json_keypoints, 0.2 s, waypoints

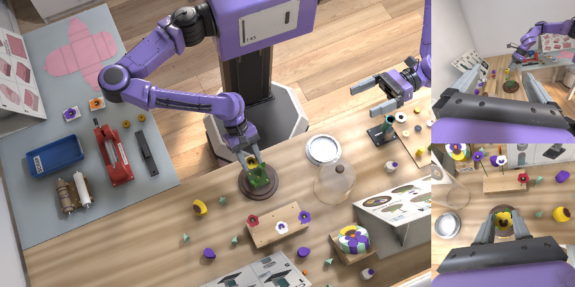R 494 -198 961, 60 11 -79, 18 -98 0, 38. L 500 137 1141, 6 -100 -7, -94 -4 -34, 94. Base. Camera 1009 -376 2332, -41 6 -91, 32 94 -8
{"right": {"points": [422.3, -211.1, 1056.4, 489.3, -169.4, 961.5, 499.7, -226.9, 961.5]}, "left": {"points": [491.9, 256.6, 1149.3, 446.0, 135.0, 1121.6, 553.1, 139.2, 1160.3]}, "base": [0.0, 0.0, 0.000]}

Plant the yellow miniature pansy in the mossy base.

{"right": {"points": [414.9, -215.1, 1025.3, 482.0, -175.9, 929.9, 491.7, -229.6, 930.2]}, "left": {"points": [492.5, 256.9, 1149.0, 446.8, 135.3, 1121.3, 554.0, 139.6, 1159.9]}, "base": [-0.1, 0.0, 0.000]}
